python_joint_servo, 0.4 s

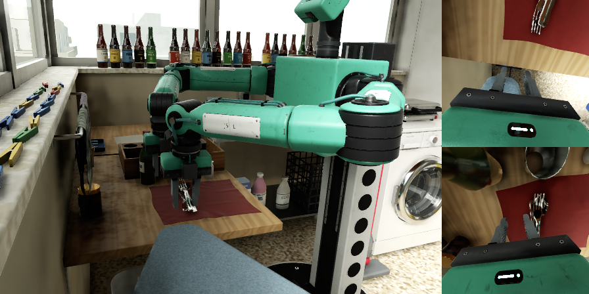R joints 91 24 -97 95 -90 83 -15, 589 -56 74, 0 0 -100, -100 7 0, 35. L joints 90 43 -93 100 91 -84 -38, 600 204 91, 0 -5 -100, -100 7 0, 37. Torso joints 592. Camera 828 925 450, -38 -88 -28, -92 39 3
right.servo_j([1.585, 0.423, -1.697, 1.655, -1.570, 1.447, -0.269])
right.gripper.move(0.035)
left.servo_j([1.564, 0.758, -1.625, 1.739, 1.585, -1.468, -0.660])
left.gripper.move(0.037)
torso.move(0.592)

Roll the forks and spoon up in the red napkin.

right.servo_j([1.583, 0.432, -1.699, 1.646, -1.573, 1.446, -0.285])
